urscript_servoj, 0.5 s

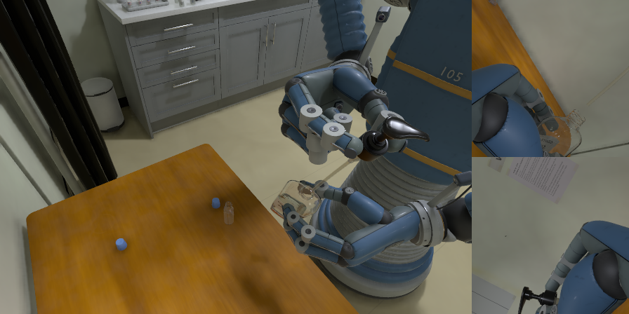R joints 124 7 39 110 -13 65 64, 757 142 465, 37 92 10, 93 -37 1, 13, tips 28 47 198, 29 100 200, 11 72 101, -18 69 90. L joints 113 13 14 114 -37 69 88, 713 44 203, 32 -95 -2, -90 -31 29, 39, tips 26 -40 198, 37 -106 199, 7 -105 199, -22 -103 194. Torso joints 238. Camera 1026 271 679, -40 -61 -69, -84 55 0
servoj([2.1728, 0.1271, 0.6865, 1.9240, -0.2351, 1.1428, 1.1118]) # right
rq_move(233) # right
set_thumb([0.028, 0.047, 0.198]) # right
set_index([0.029, 0.100, 0.200]) # right
set_middle([0.011, 0.072, 0.101]) # right
set_ring([-0.018, 0.069, 0.090]) # right
servoj([1.9766, 0.2195, 0.2378, 1.9963, -0.6507, 1.2008, 1.5423]) # left
rq_move(190) # left
set_thumb([0.026, -0.040, 0.198]) # left
set_index([0.037, -0.106, 0.199]) # left
set_middle([0.007, -0.105, 0.199]) # left
set_ring([-0.022, -0.103, 0.194]) # left
set_torso([0.238])

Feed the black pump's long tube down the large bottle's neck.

servoj([2.1213, 0.1399, 0.6485, 1.9451, -0.2931, 1.1923, 1.1098]) # right
rq_move(255) # right
set_thumb([0.029, 0.054, 0.197]) # right
set_index([0.029, 0.095, 0.199]) # right
set_middle([0.011, 0.072, 0.100]) # right
servoj([1.9769, 0.2199, 0.2384, 1.9963, -0.6502, 1.1998, 1.5440]) # left
rq_move(215) # left
set_thumb([0.026, -0.063, 0.192]) # left
set_index([0.037, -0.093, 0.196]) # left
set_middle([0.007, -0.098, 0.197]) # left
set_ring([-0.021, -0.098, 0.193]) # left
